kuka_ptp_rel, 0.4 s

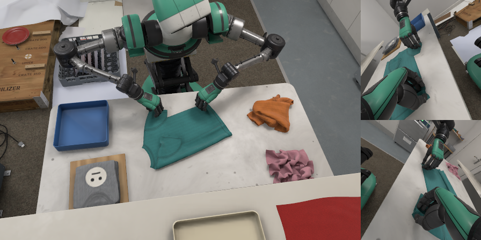R joints 88 87 -62 136 105 -57 -25, 430 -182 15, 1 0 -100, 35 94 0, 16, tips 15 32 124, 21 62 125, 4 63 125, -13 62 122, -28 63 109. L joints 94 57 -68 128 92 -65 -12, 453 61 15, 0 0 -100, -20 98 0, 17, tips 15 -33 124, 21 -65 125, 4 -64 125, -13 -61 122, -28 -64 109. Torso joints 61. Base. Camera 1168 -263 1093, -51 15 -85, 25 97 2

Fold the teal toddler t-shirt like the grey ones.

R: PTP_REL {A1 0.01, A2 -0.19, A3 0.03, A4 0.08, A5 -0.22, A6 -0.01, A7 0.31}
R: GRIP(0.1)
R: SET_thumb({thumb_x 1.0, thumb_y 11.1, thumb_z -3.6})
R: SET_index({index_x -0.1, index_y -6.6, index_z -1.6})
R: SET_middle({middle_x 0.0, middle_y -3.4, middle_z -1.7})
R: SET_ring({ring_x 0.0, ring_y -1.1, ring_z 0.0})
R: SET_little({little_x -0.1, little_y -1.1, little_z 0.0})
L: PTP_REL {A1 0.01, A2 -0.25, A3 -0.07, A4 0.03, A5 -0.25, A6 0.02, A7 0.28}
L: GRIP(0.0)
L: SET_thumb({thumb_x 0.6, thumb_y -12.1, thumb_z -4.8})
L: SET_index({index_x -0.5, index_y 7.4, index_z -2.4})
L: SET_middle({middle_x 0.0, middle_y 5.2, middle_z -1.9})
L: SET_little({little_x -0.1, little_y 1.2, little_z 0.0})
